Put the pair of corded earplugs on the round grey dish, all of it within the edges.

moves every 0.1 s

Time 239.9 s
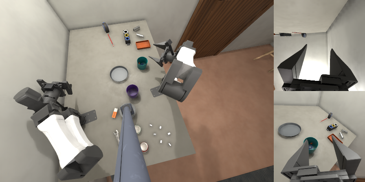C569 R521615361422535552534454582075 L385628308479533592406469490075

R500500500500500500493
R498501501499499496500
R496502502498498490485
R493504503496496481500
R490507504495494474488
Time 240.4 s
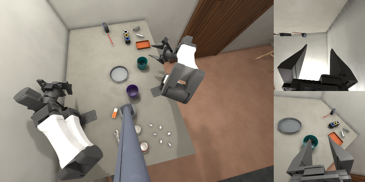C569 R519615362425545549526452584056 L385628308479533592406469490075

R489509504493493469500
R488510504493494468488
R489510503493494468500
R489511503493493467490
R491513502492493467500
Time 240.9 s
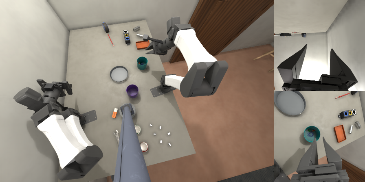C569 R513620365458584535489457590022 L385628308479533592406469490075

R492515502493493467492
R494520501493492467500
R495525501493493467500
R497526500494494472500
R499524500496496479500
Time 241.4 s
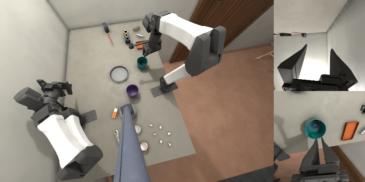C569 R510630365500597523463479590014 L385628308479533592406469490075

R501517500497497487500
R501509500
hold
hold
R499506501502501496500
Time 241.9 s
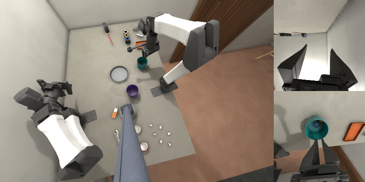C569 R510633365508597522460483590014 L385628308479533592406469490075

R498512502504502492500
R496521503506503488500
R495526503507503486500
R495530503507503488500
R496531504505502492500
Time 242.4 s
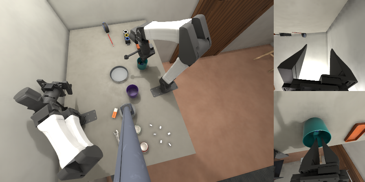C569 R508644366526592530460482590014 L385628308479533592406469490075

R497532504503501496500
R498530504
R500523503
R500515502
R500508501
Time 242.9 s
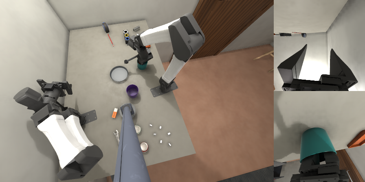C569 R508654367528591531460482590014 L385628308479533592406469490075

hold
hold
hold
hold
R501505500495500497496
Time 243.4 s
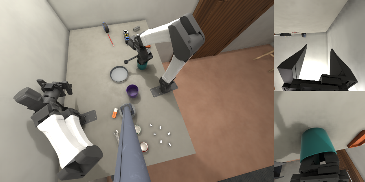C569 R508654367528591531460482590013 L385628308479533592406469490075

R501506499490500495494
R501505498489500495500
R501504497490501496495
hold
R500503498
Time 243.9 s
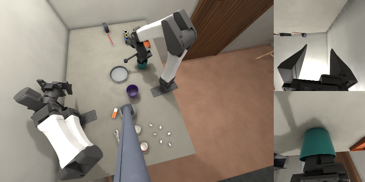C569 R508655367534592519460496591000 L385628308479533592406469490075

R500496497
R500487497
R500474497
R500464497
R500459498500499502500
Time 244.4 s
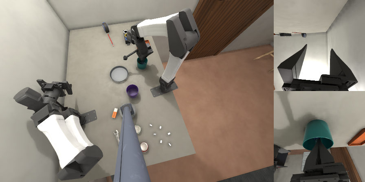C569 R509645366535592518460497591000 L385628308479533592406469490075

R501457498502498504500
R500454498507495509500
R500451498512493514500
R499449498515491518500
R500448497517490519500
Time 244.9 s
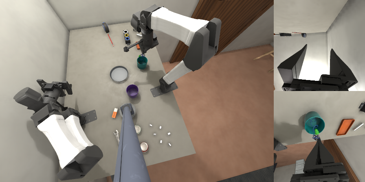C569 R508622366514592536454474585000 L385628308479533592406469490075

R500449497517489520500
R500448498518489521500
R500447498518488521500
R501447498518489520500
R502455498516491517500
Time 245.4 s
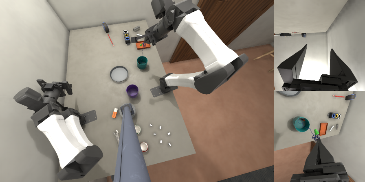C569 R509598365477577560456437564000 L385628308479533592406469490075

R502464499512493513500
R501479499507495508500
hold
R499496500502499501500
hold
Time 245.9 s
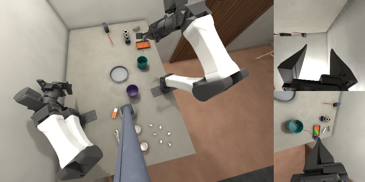C569 R509591364467569564459428556000 L385628308479533592406469490075

hold
hold
hold
hold
hold
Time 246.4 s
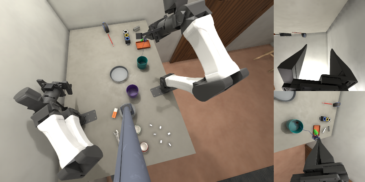C569 R509591364467569564459428556000 L385628308479533592406469490075

R499491501501500501500
R499481501502500501500
R500470501504500502500
R500464500504500502500
R500461500504500502500
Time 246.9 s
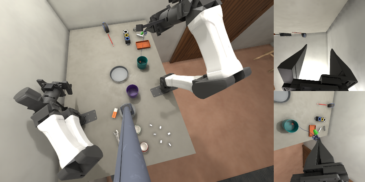C569 R509579365465565568461424552000 L385628308479533592406469490075

R500460501504500502500
R500460500504500502500
R500461498504500502500
R501467498504500502500
R501476499
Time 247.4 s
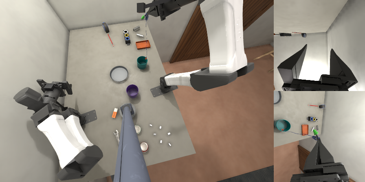C569 R509563365463559572464420547000 L385628308479533592406469490075

R501487499501500501500
R500495499
R500499499
hold
hold
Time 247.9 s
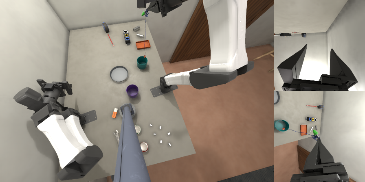C569 R509559365463557573465419546000 L385628308479533592406469490075

hold
hold
hold
hold
hold
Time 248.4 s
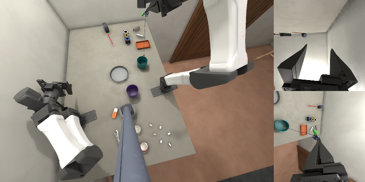C569 R509559365463557573465419546000 L385628308479533592406469490075

hold
hold
hold
hold
hold
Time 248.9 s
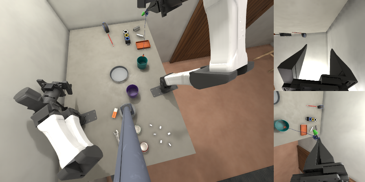C569 R509559365463557573465419546000 L385628308479533592406469490075

hold
hold
hold
hold
hold
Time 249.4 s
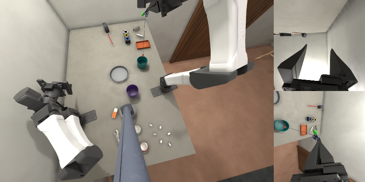C569 R509559365463557573465419546000 L385628308479533592406469490075

hold
hold
hold
hold
hold
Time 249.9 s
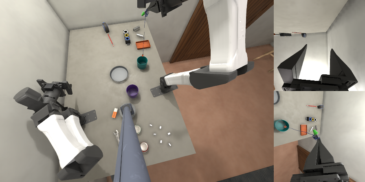C569 R509559365463557573465419546000 L385628308479533592406469490075

hold
hold
hold
hold
hold
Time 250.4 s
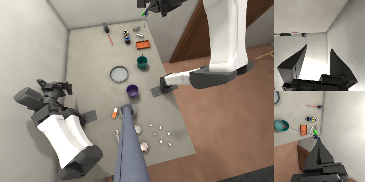C569 R509559365463557573465419546000 L385628308479533592406469490075

hold
hold
hold
hold
hold
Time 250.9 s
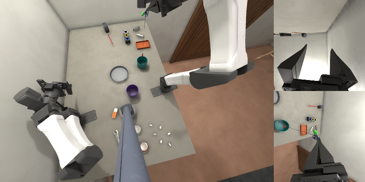C569 R509559365463557573465419546000 L385628308479533592406469490075

hold
hold
hold
hold
hold
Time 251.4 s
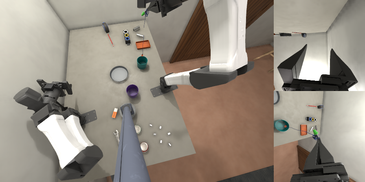C569 R509559365463557573465419546000 L385628308479533592406469490075

hold
hold
hold
hold
hold
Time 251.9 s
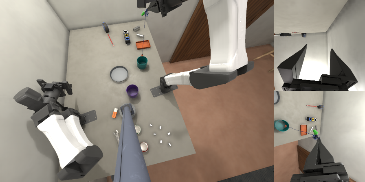C569 R509559365463557573465419546000 L385628308479533592406468490075

hold
hold
hold
hold
hold
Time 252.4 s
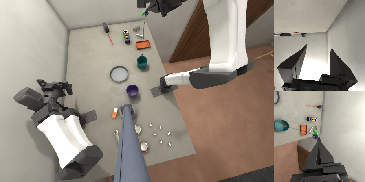C569 R509559365463557573465419546000 L385628308479533592406468490075

hold
hold
hold
hold
hold
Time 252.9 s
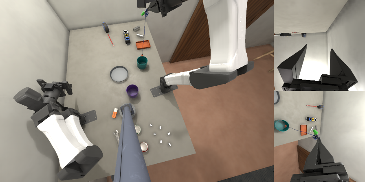C569 R509559365463557573465419546000 L385628308479533592406468490075

hold
hold
hold
hold
hold
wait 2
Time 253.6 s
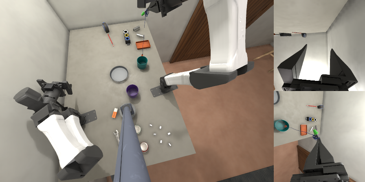C569 R509559365463557573465419546000 L385628308479533592406468490075

hold
hold
hold
hold
hold
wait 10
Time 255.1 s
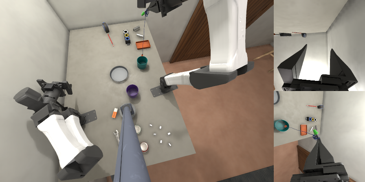C569 R509559365463557573465419546000 L385628308479533592406468490075

hold
hold
hold
hold
hold
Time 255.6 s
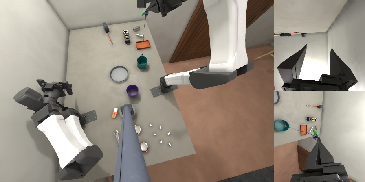C569 R509559365463557573465419546000 L385628308479533592406468490075

hold
hold
hold
hold
hold
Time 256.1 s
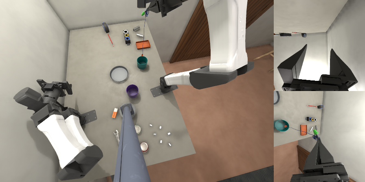C569 R509559365463557573465419546000 L385628308479533592406468490075

hold
hold
hold
hold
hold
hold
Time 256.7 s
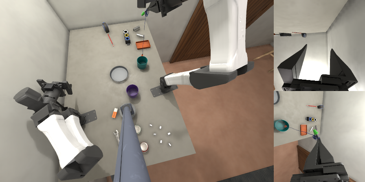C569 R509559365463557573465419546000 L385628308479533592406468490075

hold
hold
hold
hold
hold
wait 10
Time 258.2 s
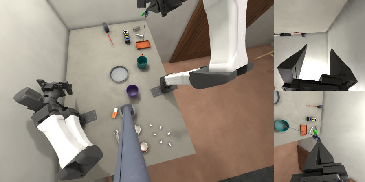C569 R509559365463557573465419546000 L385628308479533592406468490075

R490503495498496499500
R478504490496492499500
R465506485495487499500
R458507482494484498500
R454510480494483498500
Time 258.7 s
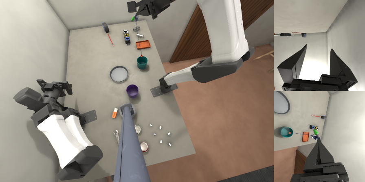C569 R495561359451562561455422544000 L385628308479533592406468490075

R455512480494484498500
R456514479496485497500
R457515480498486497500
R461520481500488498500
R466526484501491498500
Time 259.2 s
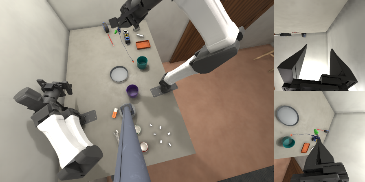C569 R476569350442567545442426535000 L385628308479533592406468490075

R475531488
R483534493501499499500
R489536497500502499500
R491536500500503500500
R489536506
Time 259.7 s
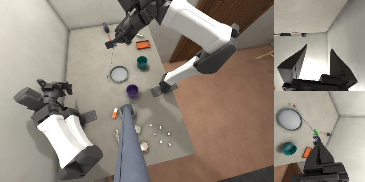C569 R469586347443568545440427534000 L385628308479533592406468490075

R485536510
R480535507500501500500
R478536502
R480536494
R484536485
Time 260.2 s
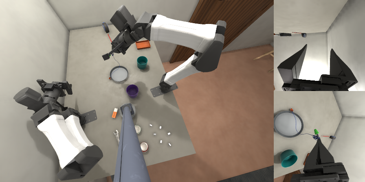C569 R460602348444569546440428535000 L385628308479533592406468490075

R493536480
R502536479
R511536483
R518536489
R520535498
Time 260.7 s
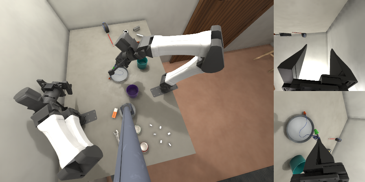C569 R464620340444569546440428535000 L385628308479533592406468490075

R519535507
R513535515
R506536519
R496536517
R489537512
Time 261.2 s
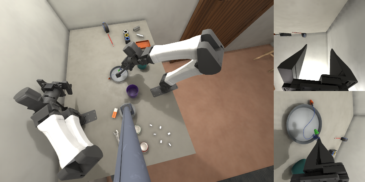C569 R468635346444569546441428535000 L385628308479533592406468490075

R486532505
R487524501
R491515500
hold
hold
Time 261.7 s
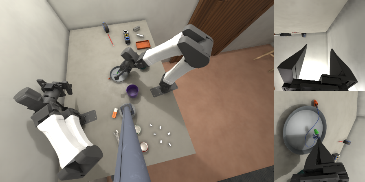C569 R463645347443569546440428535000 L385628308479533592406468490075

hold
hold
hold
hold
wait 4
R496489497
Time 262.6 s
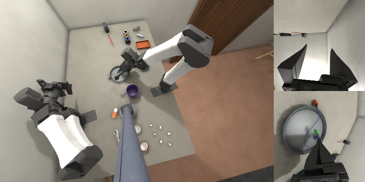C569 R463645347443569546440428535000 L385628308479533592406468490075

R493476493
R488461490
R484453487
R482448486
R483447486
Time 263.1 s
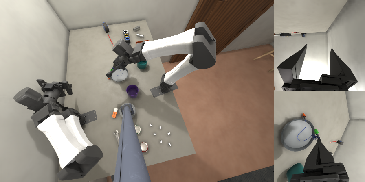C569 R456626342443568546440427534000 L385628308479533592406468490075

R483446486
R483448486
R484449487
R485450487
R488452489
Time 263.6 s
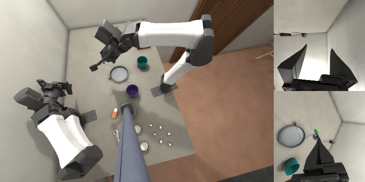C569 R448601335443568546441427534000 L385628308479533592406468490075

R492455492
R495460495
R498465497
R500470498
R501472499
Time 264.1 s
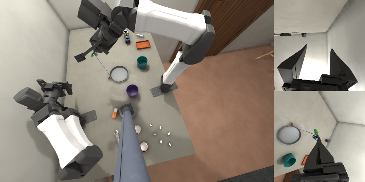C569 R446583333443568546441427534000 L385628308479533592406468490075

R504478502
R508484505
R511493506
R513499507
R514501507
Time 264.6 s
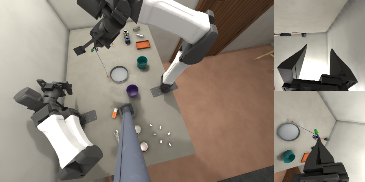C569 R449578335443568546441427535000 L385628308479533592406468490075

R514502507
R514501507
R514502507
R513503508
R512505508
